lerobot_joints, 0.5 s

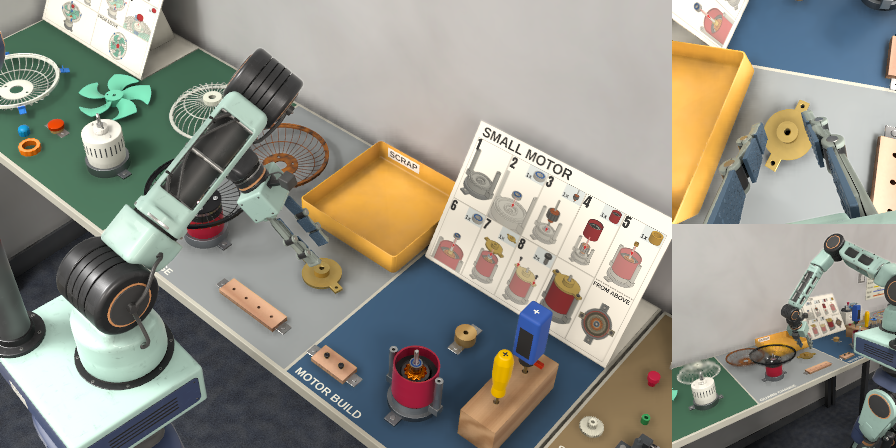R joints -4 60 39 108 -88 69 -26, 500 124 81, 34 -50 -80, -82 -57 1, 47. Torso joints 441. Base. Camera -315 -905 1418, 46 55 -70, 76 -65 -1
{"j1.pos": -3.7, "j2.pos": 59.8, "j3.pos": 39.2, "j4.pos": 108.3, "j5.pos": -88.3, "j6.pos": 69.4, "j7.pos": -25.7, "grip.pos": 34, "t1.pos": 440.7, "forward.pos": 0.0, "left.pos": 0.0, "turn_left.pos": 0.0}

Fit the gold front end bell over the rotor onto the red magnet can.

{"j1.pos": -3.8, "j2.pos": 60.5, "j3.pos": 38.8, "j4.pos": 108.2, "j5.pos": -89.0, "j6.pos": 68.7, "j7.pos": -25.2, "grip.pos": 34, "t1.pos": 440.7, "forward.pos": 0.0, "left.pos": 0.2, "turn_left.pos": 0.0}
